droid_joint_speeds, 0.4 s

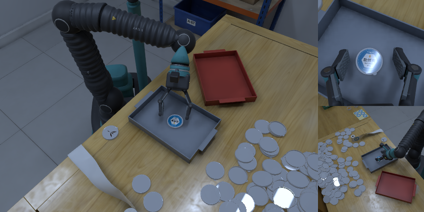R joints -69 -14 115 -48 80 -84, 337 254 43, 70 -21 -68, -29 -96 0, 72. Torso joints 114. Camera 778 180 673, -61 4 -79, 10 99 -3

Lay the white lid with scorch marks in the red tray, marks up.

[0.21, -0.30, -0.11, 0.07, 0.17, -0.42, 0.25, 0.000]
